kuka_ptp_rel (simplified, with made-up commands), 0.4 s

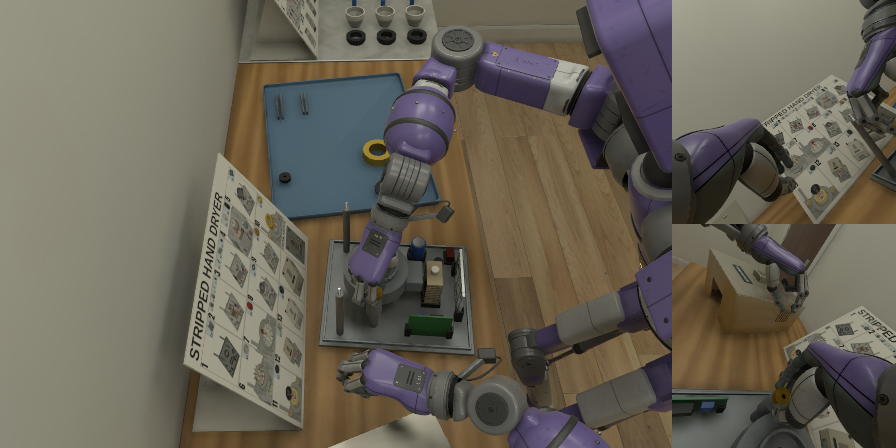R joints 121 34 -99 107 75 -47 24, 506 15 124, -1 1 -100, 57 82 0, 20, tips 15 29 124, 24 63 125, 6 65 125, -10 43 56. L joints 57 70 -37 128 22 -36 52, 546 204 172, 54 -20 -82, -77 28 -58, 12, tips 15 -33 124, 23 -60 125, 6 -60 125, -10 -40 66. Torso joints 393. Base. Camera 570 589 1027, 0 -63 -78, -100 1 -1

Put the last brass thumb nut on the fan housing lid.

R: PTP_REL {A1 -0.64, A2 -0.13, A3 -0.20, A4 -0.12, A5 -0.83, A6 0.35, A7 0.27}
R: GRIP(5.5)
